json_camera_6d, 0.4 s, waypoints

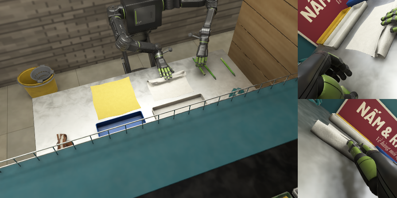R 125 -165 1867, 15 90 41, 25 37 -90, 30, tips 56 104 75, 27 143 97, 4 154 102, -18 145 97, -40 122 86. L 350 -254 1808, -2 75 66, 25 -63 73, 33, tips 15 -23 124, 21 -71 126, 4 -71 125, -13 -72 121, -28 -73 109. Base. Camera 2164, -2 -64 -77
{"right": {"position": [0.125, -0.165, 1.867], "rotation": [0.956, -0.237, 0.171, 0.251, 0.366, -0.896], "gripper": 0.030, "thumb": [0.056, 0.104, 0.075], "index": [0.027, 0.143, 0.097], "middle": [0.004, 0.154, 0.102], "ring": [-0.018, 0.145, 0.097], "little": [-0.040, 0.122, 0.086]}, "left": {"position": [0.350, -0.254, 1.808], "rotation": [-0.967, -0.180, 0.180, 0.254, -0.631, 0.733], "gripper": 0.033, "thumb": [0.015, -0.023, 0.124], "index": [0.021, -0.071, 0.126], "middle": [0.004, -0.071, 0.125], "ring": [-0.013, -0.072, 0.121], "little": [-0.028, -0.073, 0.109]}, "base": [0.000, 0.000, 0.000]}

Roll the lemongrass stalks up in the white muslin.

{"right": {"position": [0.128, -0.157, 1.863], "rotation": [0.956, -0.239, 0.170, 0.251, 0.367, -0.896], "gripper": 0.030, "thumb": [0.056, 0.104, 0.075], "index": [0.027, 0.143, 0.097], "middle": [0.004, 0.153, 0.102], "ring": [-0.018, 0.145, 0.097], "little": [-0.040, 0.122, 0.085]}, "left": {"position": [0.350, -0.254, 1.808], "rotation": [-0.967, -0.180, 0.180, 0.254, -0.632, 0.733], "gripper": 0.033, "thumb": [0.015, -0.023, 0.124], "index": [0.021, -0.071, 0.125], "middle": [0.004, -0.071, 0.125], "ring": [-0.013, -0.072, 0.121], "little": [-0.028, -0.073, 0.109]}, "base": [0.000, 0.000, 0.000]}
